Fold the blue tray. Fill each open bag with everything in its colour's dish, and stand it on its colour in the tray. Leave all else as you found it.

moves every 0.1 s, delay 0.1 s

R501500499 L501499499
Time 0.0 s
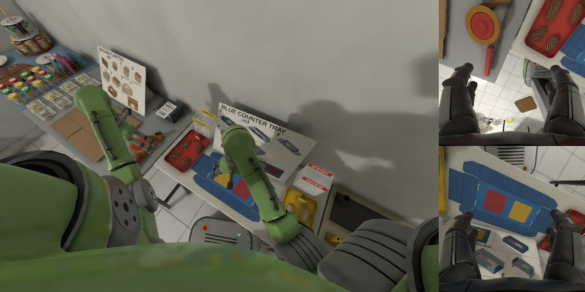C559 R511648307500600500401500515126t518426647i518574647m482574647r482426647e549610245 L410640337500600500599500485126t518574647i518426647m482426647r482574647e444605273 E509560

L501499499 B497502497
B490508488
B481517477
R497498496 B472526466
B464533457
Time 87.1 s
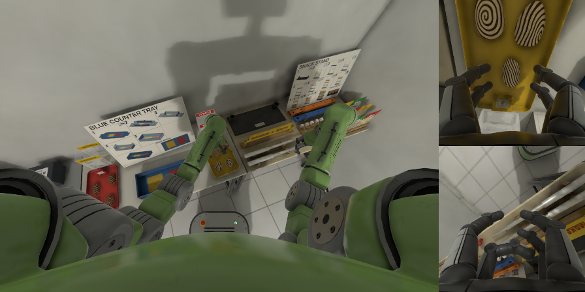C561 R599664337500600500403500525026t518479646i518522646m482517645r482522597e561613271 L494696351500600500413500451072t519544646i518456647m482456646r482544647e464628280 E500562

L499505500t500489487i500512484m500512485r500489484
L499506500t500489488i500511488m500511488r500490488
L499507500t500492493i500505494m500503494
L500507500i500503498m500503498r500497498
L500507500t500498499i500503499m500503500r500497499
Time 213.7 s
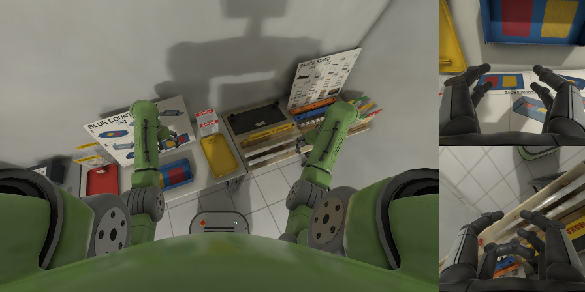C561 R599662337499600500403500525026t518479646i518522646m482517645r482522597e562612271 L431668342501600501406501465072t518544647i518456647m482456647r482544647e447613267 E500562

L429508474
L430509475
L430508475
L431508473
L434507467500504502500
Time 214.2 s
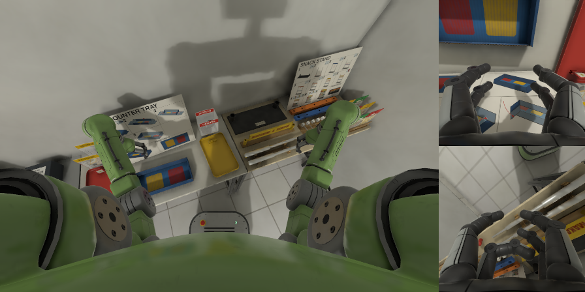C561 R599661337499600500403500525026t518479646i518522646m482517645r482522597e562611271 L395671329502600500406502465072t518544647i518456647m482456647r482544647e440616265 E500562

L438506459500508502500
L446505450500512501500
L453503442500517501500
L460502437500520502500
L464504436500521502500
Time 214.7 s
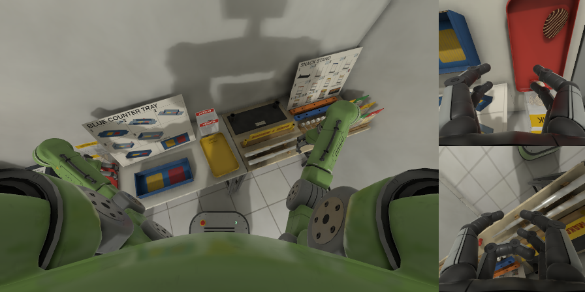C561 R599661337500600500403500525026t518479646i518522646m482517645r482522597e562611271 L365674301501600501401501489072t518544647i518456647m482456647r482544647e430619261 E500562

L467518446499518501500
L470532461499512501500
L477536477499506501500
L484531488
L492519495500501502500
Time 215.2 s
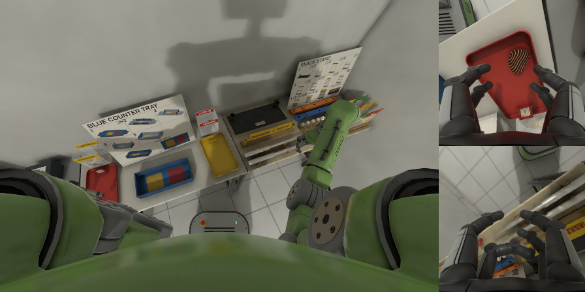C561 R599661337500600500403500525026t518479646i518522646m482517645r482522597e562611271 L352687283502600500400502508072t518544647i518456647m482456647r482544647e424624258 E500562

hold
hold
hold
hold
hold
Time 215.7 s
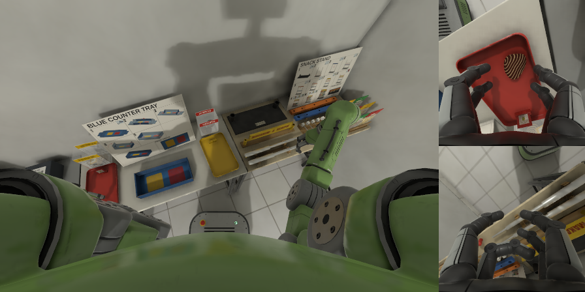C561 R599661337500600500403500525026t518479646i518522646m482517645r482522597e562611271 L350690282500600500400500509072t518544647i518456647m482456647r482544647e423625258 E500562

L500500500
L500501500
L501500500
hold
hold
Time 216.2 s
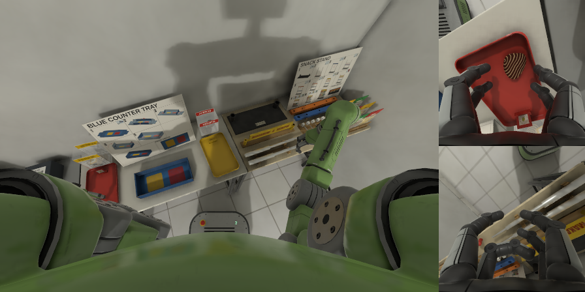C561 R599661337500600500403500525026t518479646i518522646m482517645r482522597e562611271 L351691283500600500400500509072t518544647i518456647m482456647r482544647e423625258 E500562

hold
L504498490493500497500
L508496480484500494500
L511494470476500491500
L513495466473499490500
L511501472477499492500
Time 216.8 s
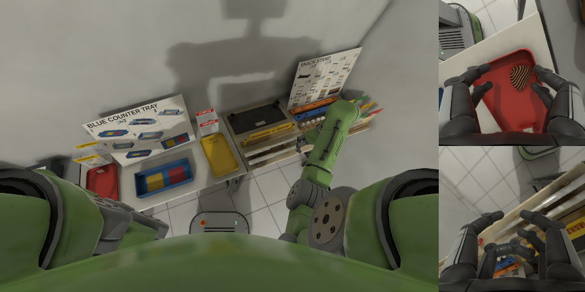C561 R599661337500600500403500525026t518479646i518522646m482517645r482522597e562611271 L354689275508598480401509508072t518544647i518456647m482456647r482544647e421623260 E500562

L507508482485500495500
L503509491
L501507497498500499500
hold
L501501500
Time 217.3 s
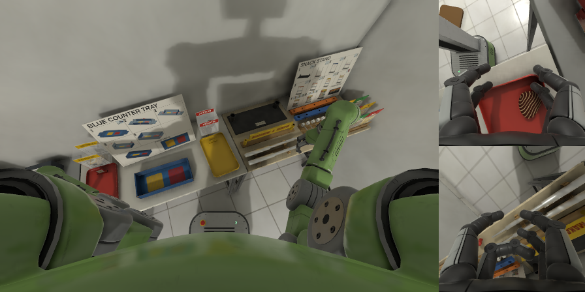C561 R599661337500600500403500525026t518479646i518522646m482517645r482522597e562611271 L357692266516590458402519504072t518544647i518456647m482456647r482544647e417622263 E500562

L502500506
L503500513
L504500517
L503500518
L503500518
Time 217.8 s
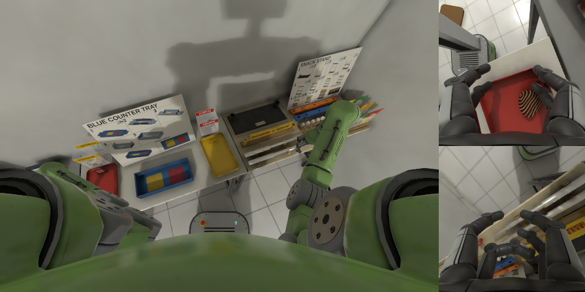C561 R599661337500600500403500525026t518479646i518522646m482517645r482522597e562611271 L358692271516589458402519504072t518544647i518456647m482456647r482544647e416622265 E500562

L503500517
L503500516
L503498515
L502492507
L499487499501501500500
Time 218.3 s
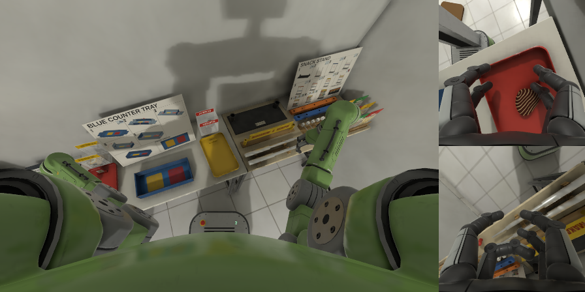C561 R599661337500600500403500525026t518479646i518522646m482517645r482522597e562611271 L359692280516589458402519504072t518544647i518456647m482456647r482544647e415620269 E500562

L496490503507503502500
L494497511514506503500
L490501520521509505500
L487503525526511507500
L488502523524510506500
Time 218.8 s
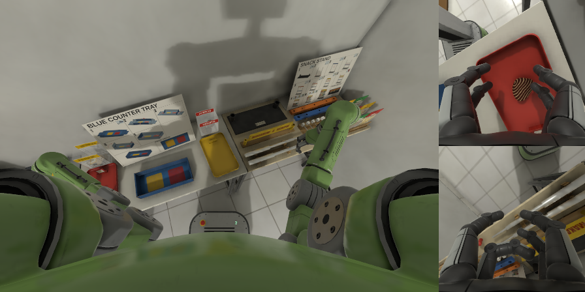C561 R599661337500600500403500525026t518479646i518522646m482517645r482522597e562611271 L356689286509596474402513515072t518544647i518456647m482456647r482544647e418621266 E500562

L491502516518508505500
L495501508510504503500
L499500502
hold
hold
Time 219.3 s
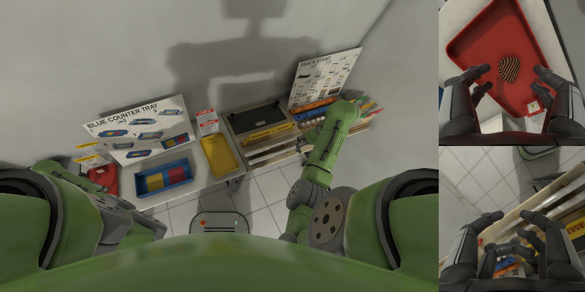C561 R599661337500600500403500525026t518479646i518522646m482517645r482522597e562611271 L352691294501600500404501528072t518544647i518456647m482456647r482544647e421624262 E500562

hold
hold
L501499499
hold
L501499499
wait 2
L501506497500503500500t500495493i500506493m500505493r500495493
L502511496500505500500t500491488i500511485m500511485r500489485
L502512495501505500500t500489486i500510487m500510487r500490487
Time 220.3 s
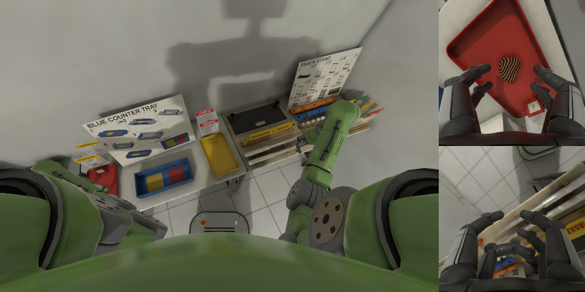C561 R599661337500600500403500525026t518479646i518522646m482517645r482522597e562611271 L352692293501600500405501530064t518540643i518460643m482460643r482540643e422625262 E500562

L502509496501505501500t500493497i500503500m500503500r500497500
L502509497t500504503i500500498m500500498r500500498
L501509497500502500500t500503501i500502496m500502496r500498496
L500508498500501500500t500501496
L501508499t500496494i500499500m500499500r500501500
